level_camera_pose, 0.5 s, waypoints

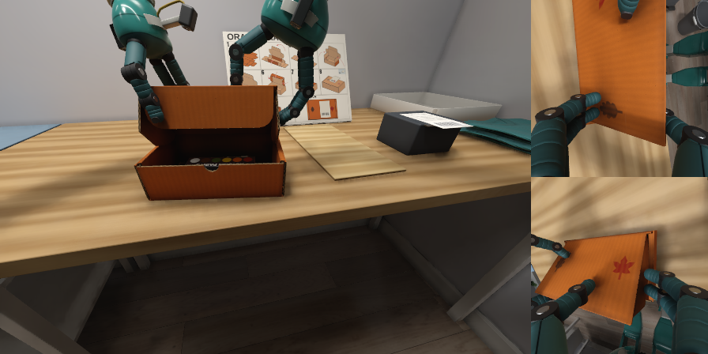R -7 61 323, -42 91 -3, 91 42 -1, 66, tips 0 -42 145, 12 41 147, -12 41 147. L -153 77 324, 23 94 -25, -5 -24 -97, 64, tips 0 47 145, 12 -33 146, -12 -35 146. Base. Head 0 32. Camera 997, 0 53 85, 100 0 0
R498515331458591497591542499066t500500500i500500500m500500500 L462519331523594475495476403064t500500500i500500500m500500500 B500500500 E500500

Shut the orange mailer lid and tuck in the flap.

R502512334460592498592540504045t500512500i500488500m500488500 L462521330522596481495482402064t500499500i500498499m500499500
